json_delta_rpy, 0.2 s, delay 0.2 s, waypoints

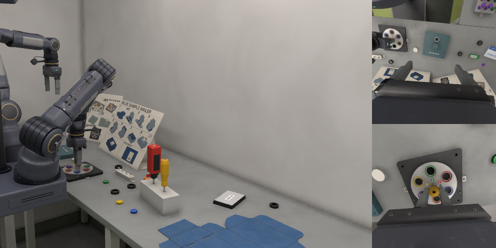R 334 99 54, 0 0 -100, -11 -99 0, 27. L 350 386 343, 0 0 -100, 0 100 0, 110. Base. Camera -409 -1443 651, 66 72 -24, 74 -67 4

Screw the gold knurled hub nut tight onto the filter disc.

{"right": {"position": {"x": 0.4, "y": -0.1, "z": -1.5}, "rotation": {"roll": -0.1, "pitch": 0.1, "yaw": -24.6}, "grip": 0.20}, "left": {"position": {"x": 0.0, "y": 0.1, "z": 0.1}, "rotation": {"roll": 0.1, "pitch": -0.1, "yaw": 0.0}}, "base": {"forward": 0.4, "left": 0.3, "turn_left": 0.1}}
